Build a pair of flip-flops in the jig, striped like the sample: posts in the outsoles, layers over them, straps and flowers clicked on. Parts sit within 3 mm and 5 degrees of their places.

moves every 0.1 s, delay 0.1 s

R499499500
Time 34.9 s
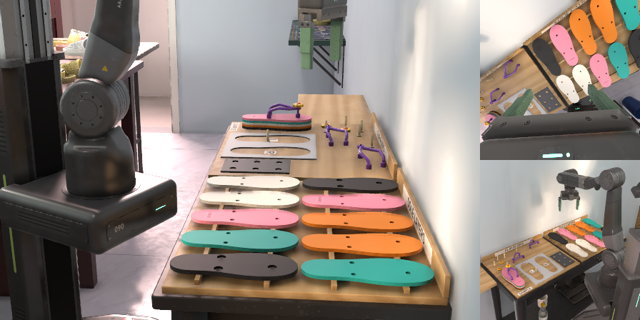C517 R537545554500600500447500415110e450464577

B499500504
B497500516
R499500500 B493499531
B490499546
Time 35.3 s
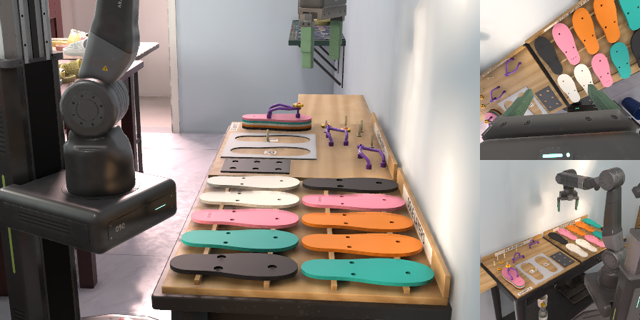C517 R537545560500600500451500413110e449464579

B487499557
B486498566
B485498571
B484498573
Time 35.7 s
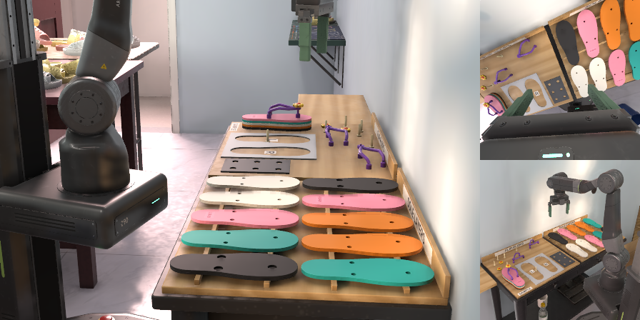C517 R534545586500600500468500405110e445464589

B485498570
B486498563
B489498553
B491499541
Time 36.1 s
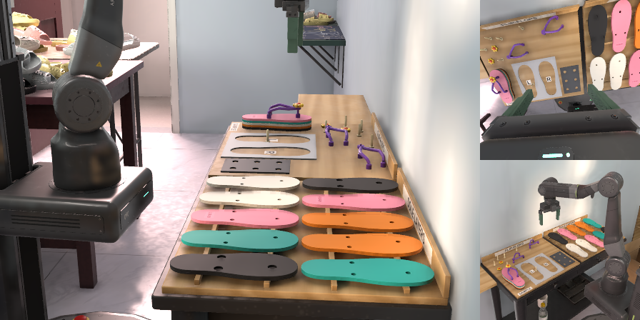C517 R527545612500600500486500401110e438464597

B494500527
B498500512
hold
hold
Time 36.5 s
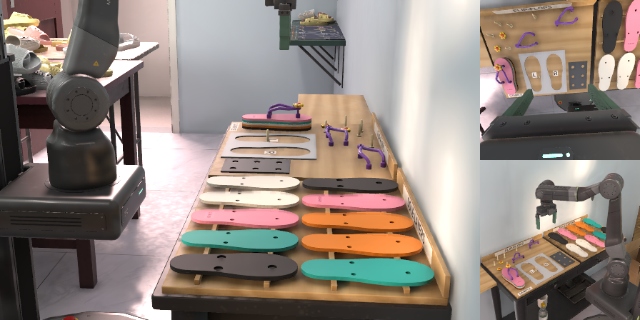C517 R524545618500600500491500400110e436464599

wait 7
R499499499
hold
hold
hold
hold
hold
hold
R504507492500500500472
R509516482
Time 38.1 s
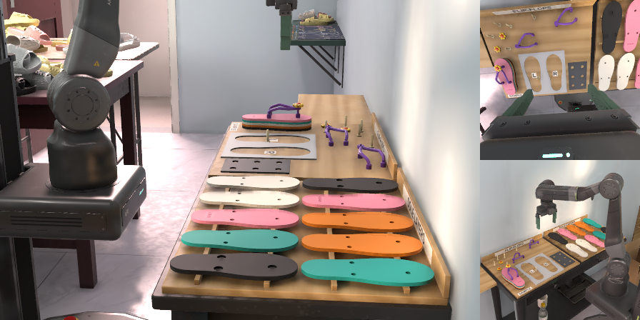C517 R524545618500600500491500400110e437464599

R516525472
R521531466
R523534463
R522535463
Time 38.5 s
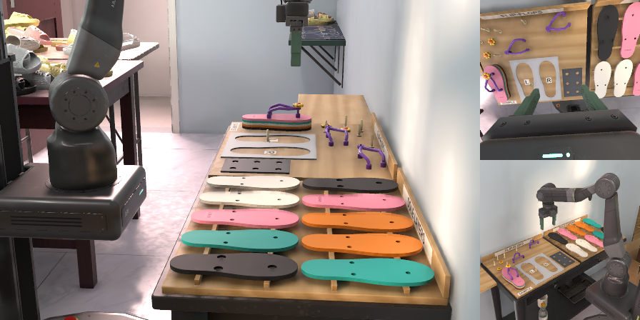C517 R532557605499600500491500400082e447467598

R522534463
R523534463
R523534462
R522534462
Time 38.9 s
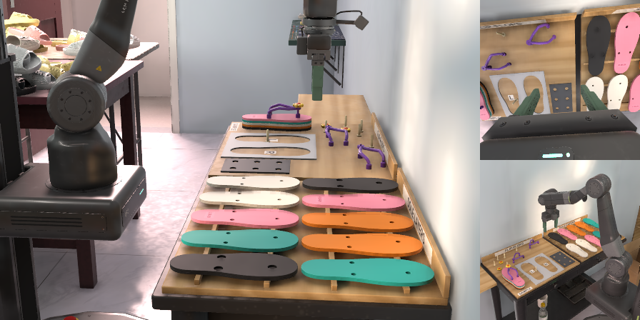C517 R542572590499600500491500400082e462473595

R522534463
R522534463
R522534463
R523534464
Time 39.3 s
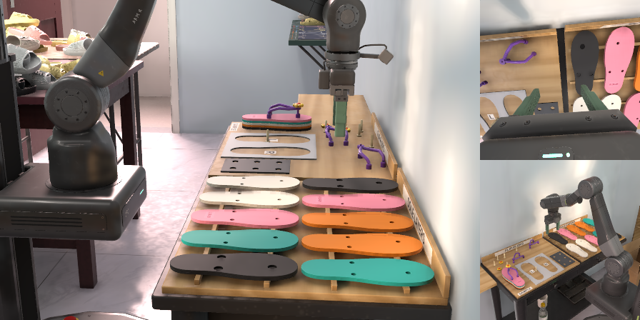C517 R552587574499600500491500400082e476482589

R521532467
R518527471
R512519478
R507512486
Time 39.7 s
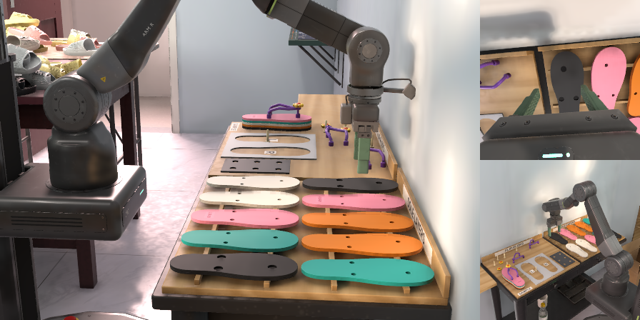C517 R561600560499600500491500400082e487491582

R503505494
hold
hold
hold
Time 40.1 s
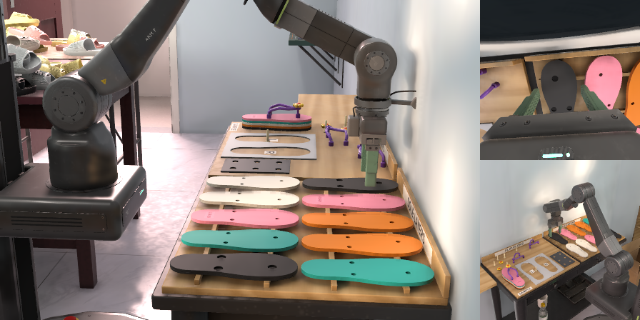C517 R562602557500600500491500400082e489492581

hold
hold
R500499501
hold
hold
R499499500
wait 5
R499504501
R499509501
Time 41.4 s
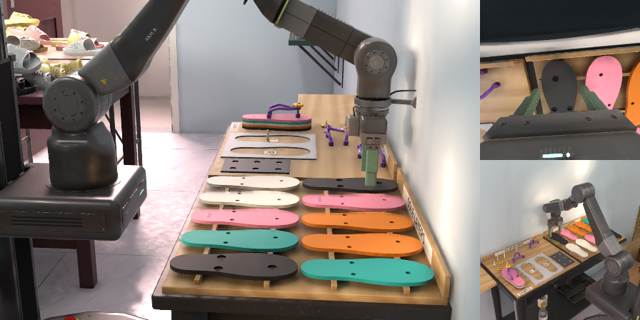C517 R562602558500600500491500400082e489493582

R499510500
R499507500
hold
hold
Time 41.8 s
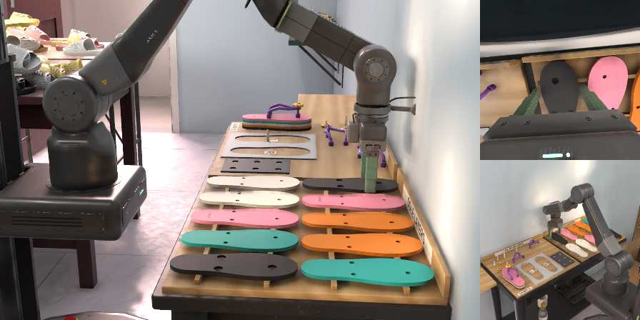C517 R562606558500600500491500400082e490494581

R499499500500500500489
hold
hold
hold
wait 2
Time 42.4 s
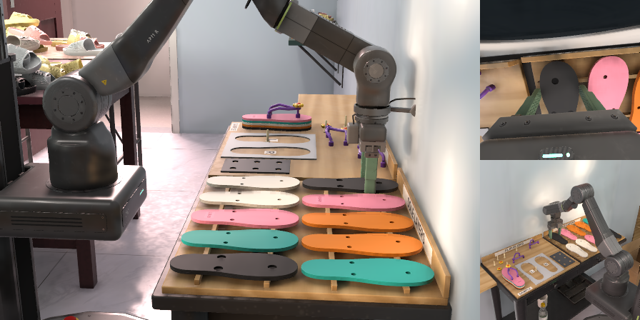C517 R562606558500600500491500400075e490494581

hold
R499500500500500500494
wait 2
R499492500
R499484501
R499480501
R499481502
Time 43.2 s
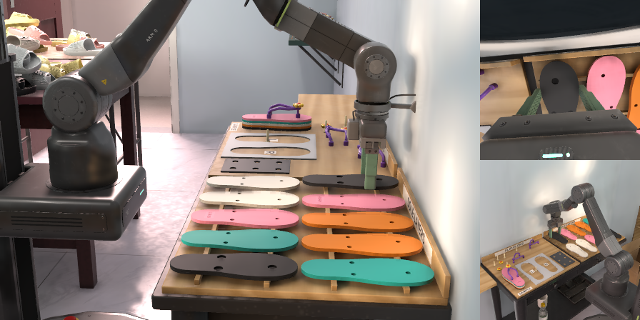C517 R562602558500600500491500400075e488492582

R495485508
R490489518
R483493531
R477497541
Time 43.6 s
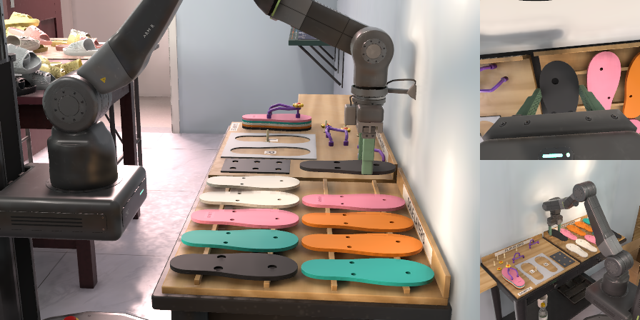C517 R559597563500600500491500400075e483487586

R473500547
R472502549
R472504549
R472505549
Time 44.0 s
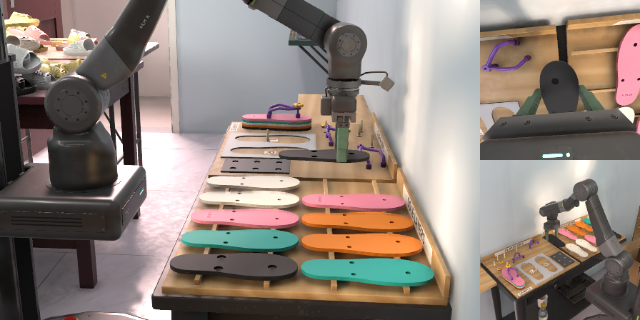C517 R548597583500600499491499400075e475481595

R472505549
R472506549
R472507549
R473507548500500500500
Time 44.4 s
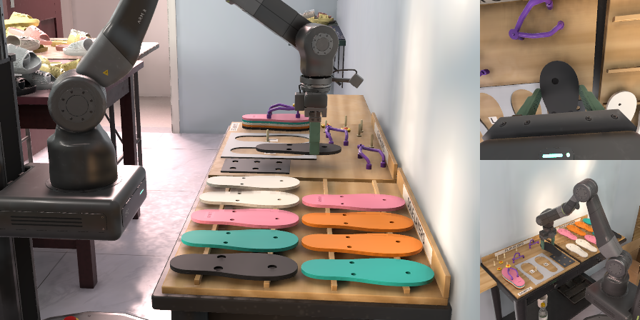C517 R536600604500600499491499400075e468478605

R474507544
R477508538
R484508527
R490506516
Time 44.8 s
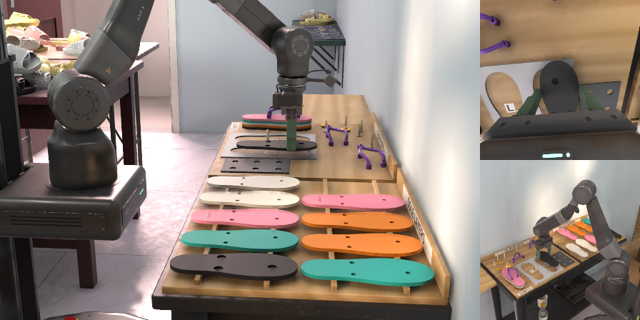C517 R526604622500600499491499400075e464477613

R495504507
hold
hold
hold
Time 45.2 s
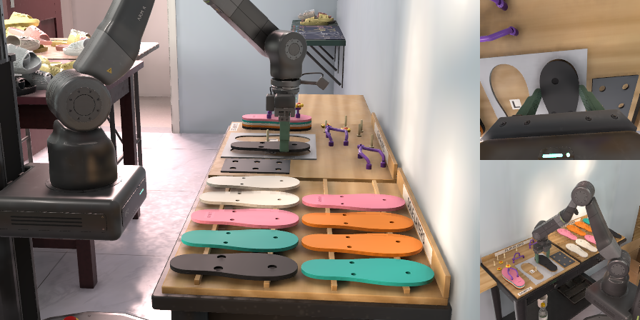C517 R525605625500600499491499400075e464477614

hold
hold
R500499498
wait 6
R499502499
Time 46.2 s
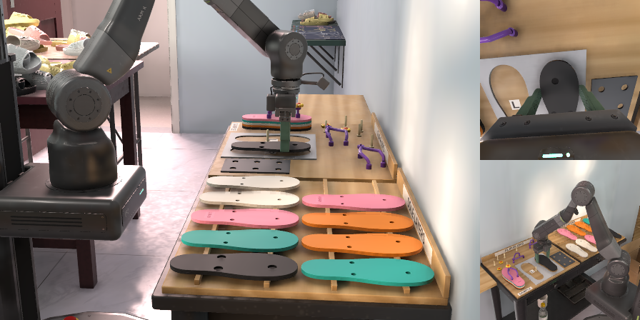C517 R525605625500600499491499400075e465477614

R498505499
R499506499
R499505500
hold
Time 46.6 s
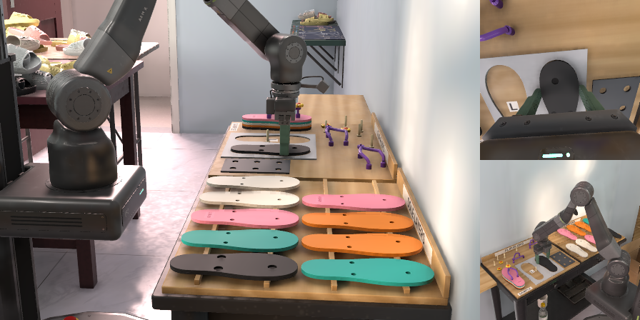C517 R525608625500600499491499400075e466478615

hold
hold
R499500499500500500510
hold
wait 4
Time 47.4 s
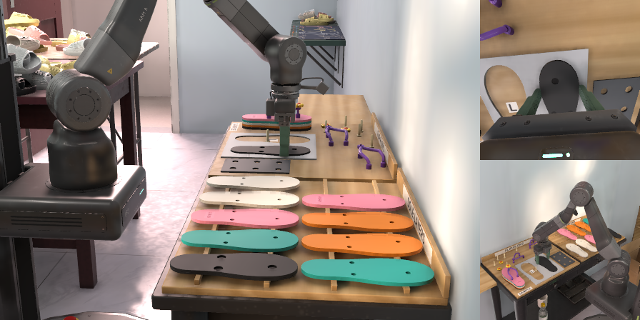C517 R525608625500600500491500400077e466478615

hold
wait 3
R498489504500500500460
R496478511500500500460
R490472525500500500460
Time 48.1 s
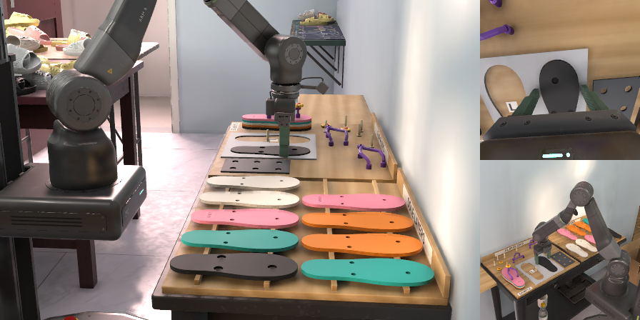C517 R524605626500600500491500400085e463477615

R485475538
R483482543500500500460
R485490540500500500463
R489499528
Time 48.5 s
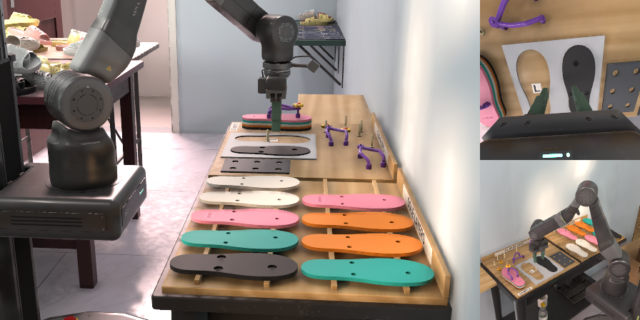C517 R519596642500600499491499400045e455474620

R493505515501500500500
R497505506
hold
hold
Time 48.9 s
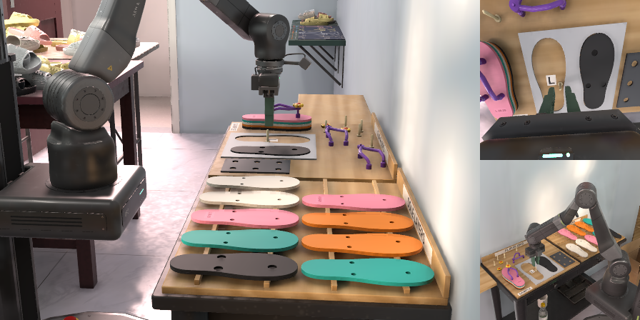C517 R516598648500600500491500400020e455475622

hold
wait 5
R499507498
R499515498
R499517498
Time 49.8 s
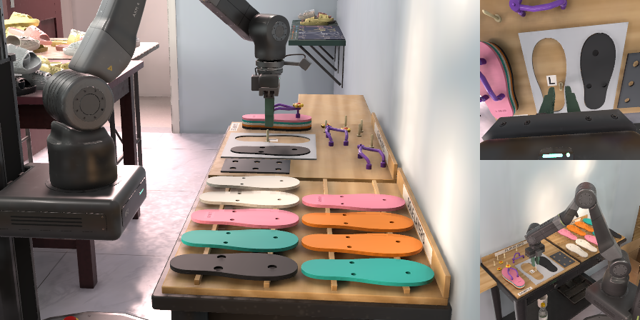C517 R516600648500600500491500400020e457476623

R500512499
R500506499
hold
hold
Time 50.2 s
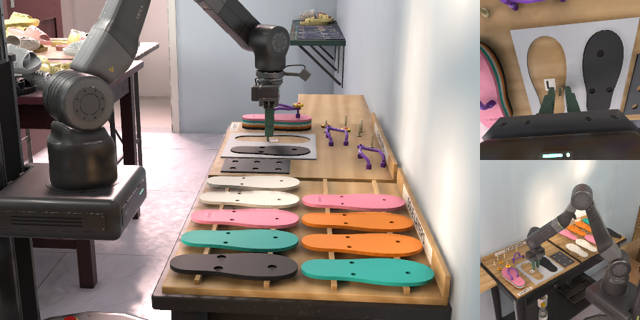C517 R516604648500600500491500400020e459477624

R499499499500500500480
hold
hold
R499499500
hold
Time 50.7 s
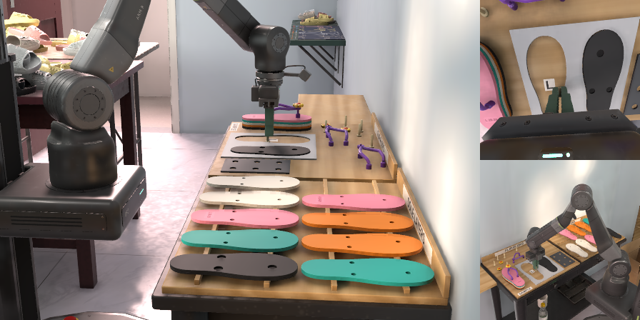C517 R516604648500600500491500400004e459477624

hold
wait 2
R500492498
R502485495
R508483487
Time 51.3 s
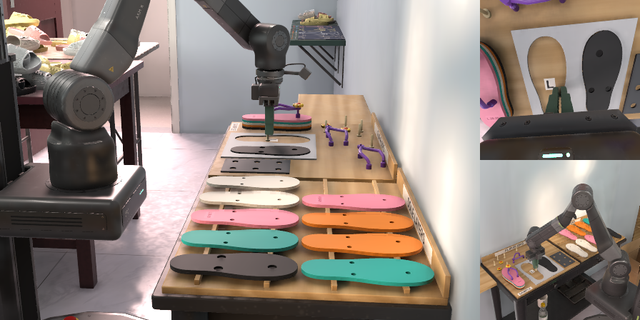C517 R517601647500600500491500400004e457476623

R515487478
R520493469
R523498464
R522500466
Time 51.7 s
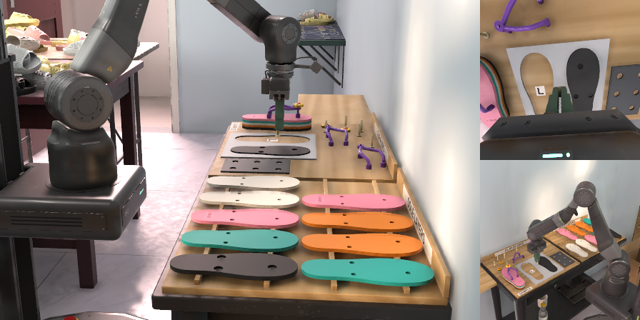C517 R525598635499600500491500400004e460476617

R519500472
R513500480
R508500487
R503500494
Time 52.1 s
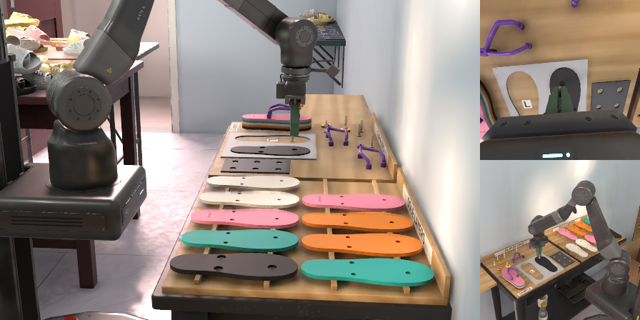C517 R531598626499600500491500400004e465477613

hold
hold
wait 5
R499503499
R499507499
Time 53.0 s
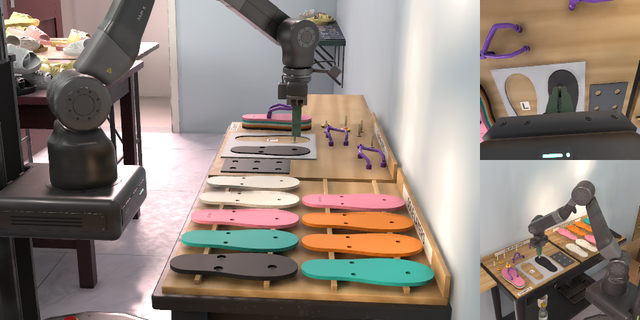C517 R532599626500600500491500400004e465477613

R499509499
R499507499
R499506500
R499505500
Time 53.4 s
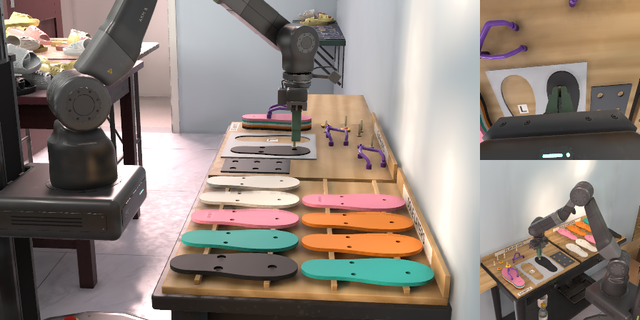C517 R531602626499600500491500400004e467479614

R499503500
hold
hold
hold
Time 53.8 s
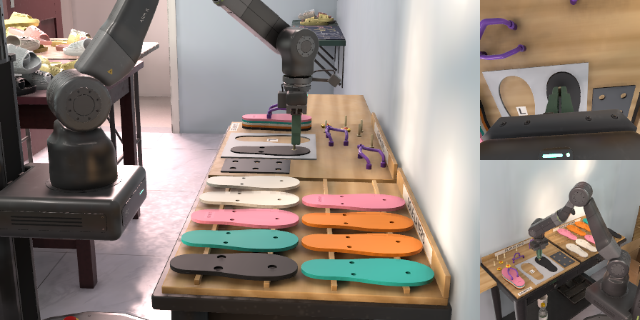C517 R531604626500600500491500400004e467479615

R500499499500500500516
hold
hold
hold
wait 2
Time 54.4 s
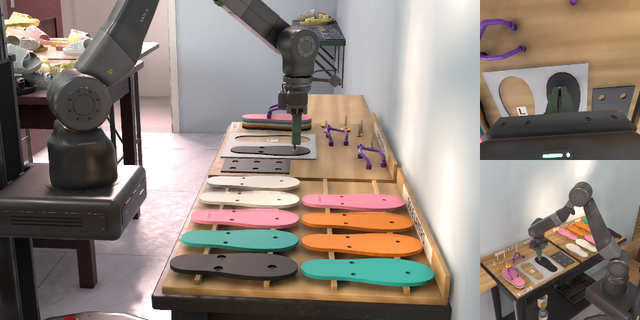C517 R532604626499600500491499400004e468479615

hold
hold
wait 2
R499490499500500500540
R498481498500500500540
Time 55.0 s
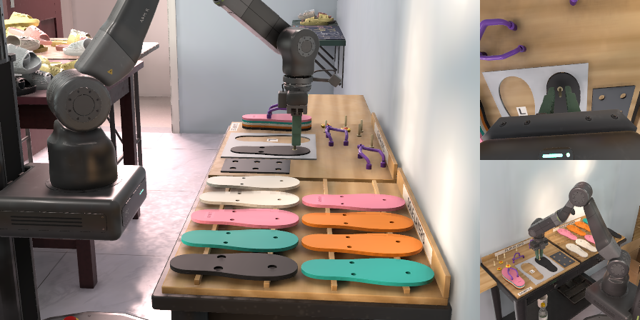C517 R532602626499600499491499400020e467479614

R497480489501500499540
R495485477501500499540
R493490462500500500540
R491493451500500500540
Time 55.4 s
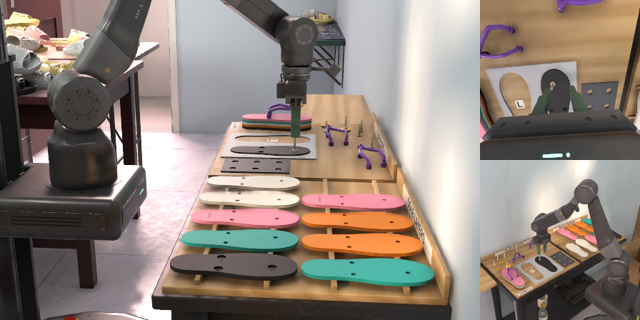C517 R530596617500600500491500400059e462475608

R490497446500500500523
R490500445
R490501446
R490501446
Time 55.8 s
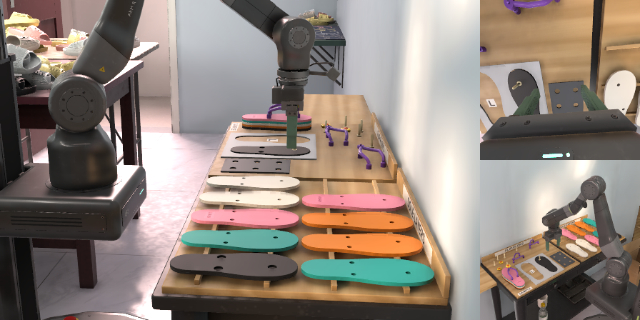C517 R526596594500600501491501400082e460472598

R490502445
R490502445
R490502446
R490502446
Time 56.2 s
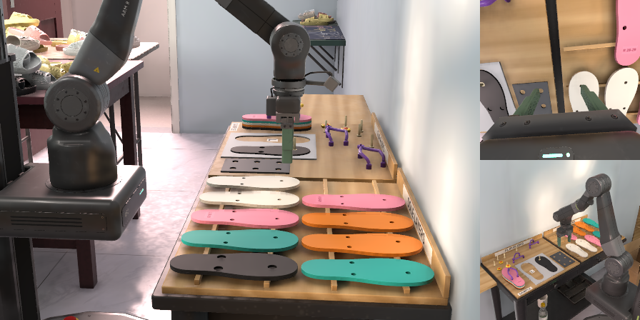C517 R522597570500600501491501400082e460472588

R490503446
R490503446
R490502446499501500500
R490502446
